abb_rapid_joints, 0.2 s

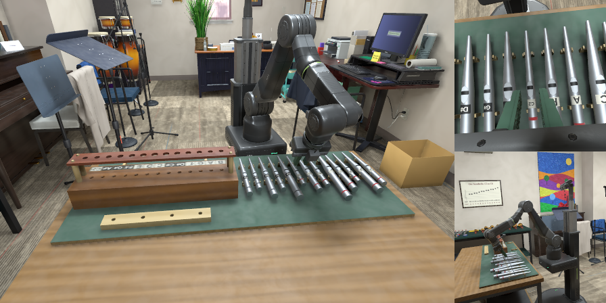R joints -4 45 68 6 96 11, 534 -7 87, -49 6 -87, 12 99 0, 24. Torso joints 359. Base. Camera 1214 -416 541, -85 19 -48, 22 98 0
MoveAbsJ [-4.4,45.5,67.9,5.6,95.9,10.7], vmax, fine, tool0;
g_MoveTo 23.6;
Set_torso [359.1];
Set_base [0.0,0.0,0.0];

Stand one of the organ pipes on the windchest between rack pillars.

MoveAbsJ [-4.2,47.7,69.3,5.7,92.1,9.5], vmax, fine, tool0;
Set_base [0.0,-0.2,0.0];
